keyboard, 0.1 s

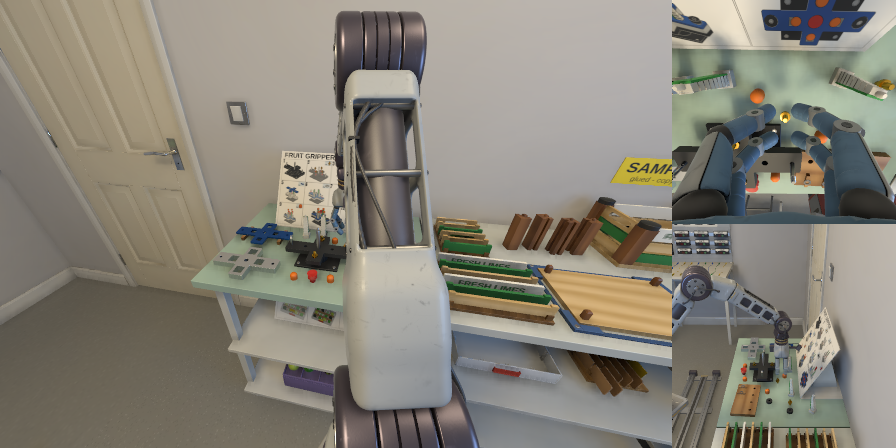R 36 433 693, 0 100 0, 99 0 -16, 16, tips 18 -16 147, 18 16 146, -18 16 146, -18 -15 147. Base. Head -52 31. Camera 511, 0 51 86, 100 0 0

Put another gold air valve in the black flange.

> d1 f6 x1
